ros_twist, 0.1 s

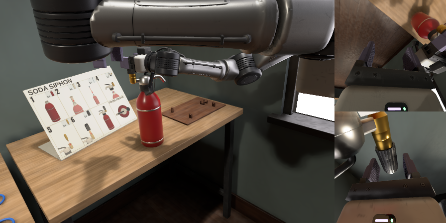R 634 157 349, 100 6 -1, -6 100 1, 58. L 539 308 388, 0 0 -100, 32 -95 0, 70. Base. Camera -56 693 518, 64 -65 -40, -73 -67 -8

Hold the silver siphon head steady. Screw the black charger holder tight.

right_twist: {linear: {x: -0.052, y: -0.008, z: 0.000}, angular: {x: 0.00, y: 0.00, z: 0.00}}
right_gripper: {position: 0.058}
left_twist: {linear: {x: 0.040, y: -0.069, z: 0.148}, angular: {x: 0.00, y: 0.00, z: 1.05}}
left_gripper: {position: 0.051}
cmd_vel: {linear: {x: 0.000, y: 0.000}, angular: {z: 0.00}}
